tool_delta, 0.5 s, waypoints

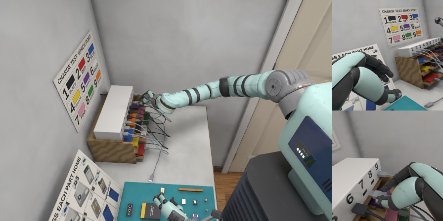R -128 680 734, -79 61 8, 9 -2 100, 4, tips 14 27 105, 14 50 106, 6 38 53. L 4 667 265, -17 69 70, 84 47 -26, 26, tips 13 -20 104, 18 -58 105, 4 -58 105. Base. Camera 875, 0 71 70, 100 0 0

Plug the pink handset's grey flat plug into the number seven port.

R501500503500500500496t501505499i500495498m500499503 L500500500500500500501t500500500i500500500m500500500 B500500500
